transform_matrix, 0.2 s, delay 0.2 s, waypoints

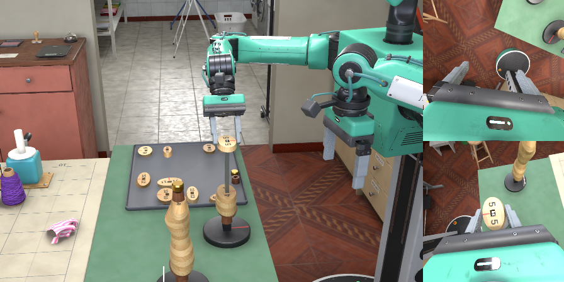R 557 36 1127, 10 63 -77, 99 -15 0, 51. L 431 417 1227, 0 0 -100, 0 -100 0, 110. Base. Camera 907 1199 1714, -23 -87 -44, -97 26 -1
right matrix: 0.111 0.989 0.099 0.557 0.758 -0.149 0.635 0.036 0.643 0.005 -0.766 1.127; gripper: 0.051
left matrix: 1.000 0.000 -0.002 0.431 0.000 -1.000 -0.002 0.417 -0.002 0.002 -1.000 1.227; gripper: 0.110
base: 0.000 0.000 0.000

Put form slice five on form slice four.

right matrix: 0.105 0.990 0.090 0.558 0.759 -0.138 0.636 0.036 0.642 0.001 -0.767 1.114; gripper: 0.033
left matrix: 1.000 0.000 -0.001 0.431 0.000 -1.000 -0.001 0.417 -0.001 0.001 -1.000 1.227
